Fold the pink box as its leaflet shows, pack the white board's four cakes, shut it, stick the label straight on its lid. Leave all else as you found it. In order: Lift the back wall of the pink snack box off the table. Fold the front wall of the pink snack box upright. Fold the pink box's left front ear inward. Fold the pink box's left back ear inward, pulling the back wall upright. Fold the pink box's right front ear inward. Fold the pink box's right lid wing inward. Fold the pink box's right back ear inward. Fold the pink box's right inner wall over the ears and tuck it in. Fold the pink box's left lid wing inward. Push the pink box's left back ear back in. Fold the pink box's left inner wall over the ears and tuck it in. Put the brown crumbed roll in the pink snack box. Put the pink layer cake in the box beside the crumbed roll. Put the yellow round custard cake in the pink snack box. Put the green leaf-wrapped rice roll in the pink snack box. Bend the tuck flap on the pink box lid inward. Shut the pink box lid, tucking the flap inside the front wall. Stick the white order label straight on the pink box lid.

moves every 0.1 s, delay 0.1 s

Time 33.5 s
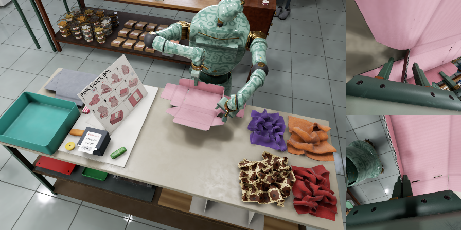C552 R530770527500600495468495405003e463711558 L561772475480587546427456552050e613727510

hold
hold
L500499500499500500460
L500499500499500500460
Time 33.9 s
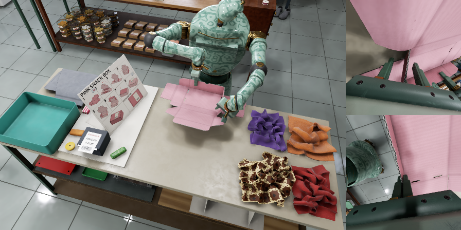C552 R530770527500600494468495405003e463711558 L561772475480587546427456552050e612727510

L500499501500500500461
hold
hold
hold
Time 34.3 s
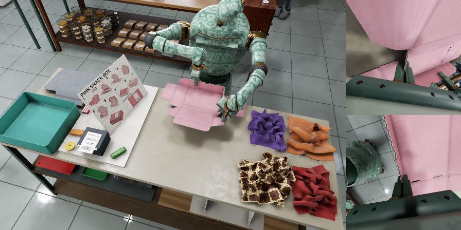C552 R530770527500600494468494405003e463711558 L561771475479586546427455551002e613727510

L502501502492498497500
L501501504484496496500
L502501505479495496500e544506497
L501501506477493496500
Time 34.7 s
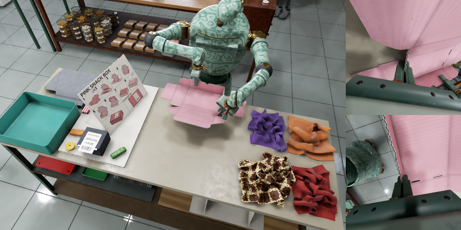C552 R530770527500600494468495405003e463711558 L561771476479591535424462552002e622727509

L501502508472489496500
L500502510469487496500
L500503510470485498500
L500505509470486500500
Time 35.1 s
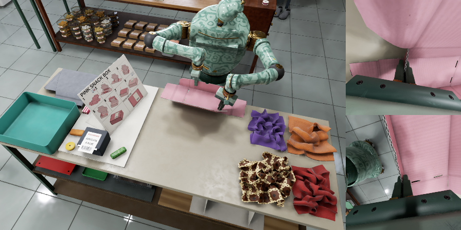C552 R530770527501600494468495405003e463711558 L561770479480598493414486549002e637730509

L500506509469488502500
L501507509471492502500e505494501
L502508508474496502500e501486501
L502508506483500500500e498486501
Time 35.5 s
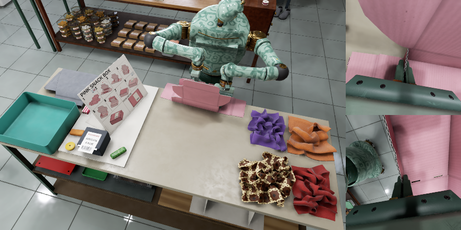C552 R530770527501600495468495405003e463711558 L561772482482583447406500533002e643730510

R500499500500500500500 L502508503491501498500
hold
L501509500
R501498498500500500513
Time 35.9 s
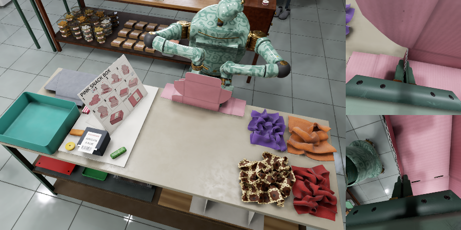C552 R530771527501600495468495405003e463711558 L561771484480576438406502533002e644726511

hold
hold
R499492500
R499482500
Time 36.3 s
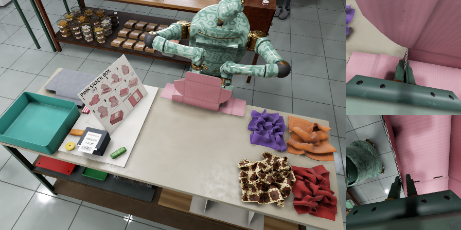C552 R530770527501600495469495405016e463711558 L561771484480575437406502533002e644726511

R499472501500504500500
R497467503501508498500
R494474505502516496500
R490489507503525493500
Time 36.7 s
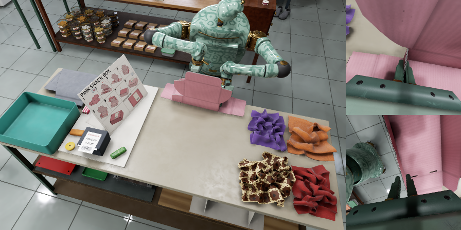C552 R529760528502600495463496407016e463706561 L561771484480575437406502533002e644726511

R488498509504531491500
R487501510504533491500
R487502510504533491500e478511519
R488502509504533491500e479513519
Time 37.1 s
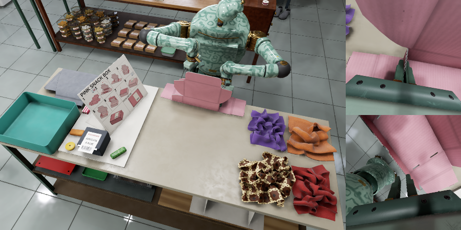C552 R525757531511599497429506430016e455709566 L561771484480575437406502533002e644726511

R488501509504533491500e480516519
R487501509504533491500e480515522
R487501509504532491500
R487501508504532491500
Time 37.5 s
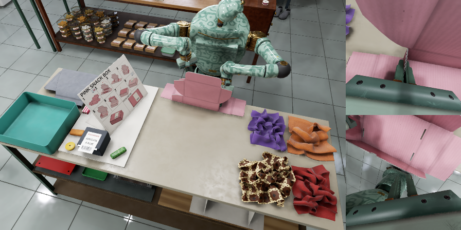C552 R519758536524597493405522478016e444717578 L561771484480575437406502533002e644726511

R487501507504533491500
R487501508504533491500
R490501506503524493500
R495500502501511497500
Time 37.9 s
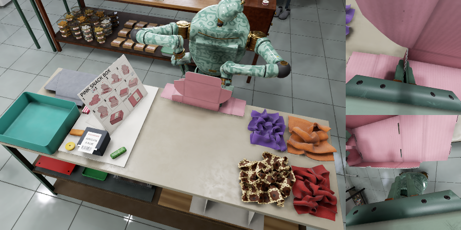C552 R514758539530594486408533520016e439721586 L561771484480575437406502533002e644726511

hold
hold
hold
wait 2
R500501499
